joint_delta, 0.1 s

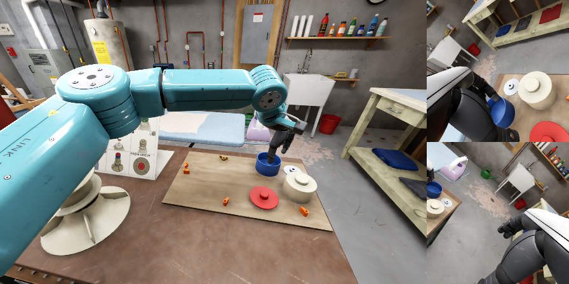R joints 152 65 -75 97 99 -115 35, 397 -368 421, 0 0 -100, 100 0 0, 96, tips 15 -12 123, 21 106 124, 4 106 125. L joints 122 11 -99 77 88 -60 40, 609 -33 169, -1 1 -100, -86 51 1, 36, tips 15 -12 125, 15 -82 125, 6 -43 74. Torso joints 207. Base. Head 18 32. Camera 197 28 442, 81 26 -53, 31 -95 0

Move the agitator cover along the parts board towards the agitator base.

R500500500500500500501500 L456387502366479515490501t500500500i500499500m500500500 B500500500
